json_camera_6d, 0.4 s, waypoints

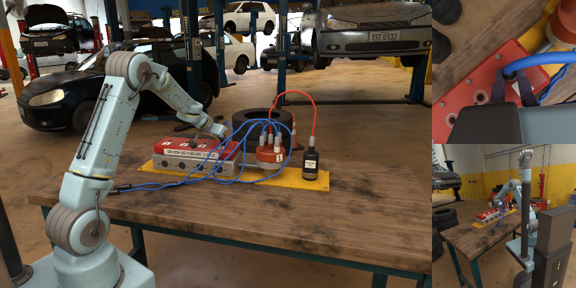R 17 -28 1209, 58 48 66, 65 22 -73, 19. Base. Camera 529, -5 -94 -33
{"arm": {"position": [0.017, -0.028, 1.209], "rotation": [0.489, -0.853, 0.185, 0.652, 0.216, -0.727], "gripper": 0.019}, "base": [0.000, 0.000, 0.000]}

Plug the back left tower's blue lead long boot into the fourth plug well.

{"arm": {"position": [0.019, -0.008, 1.215], "rotation": [0.498, -0.845, 0.193, 0.650, 0.217, -0.728], "gripper": 0.000}, "base": [0.000, 0.000, 0.000]}
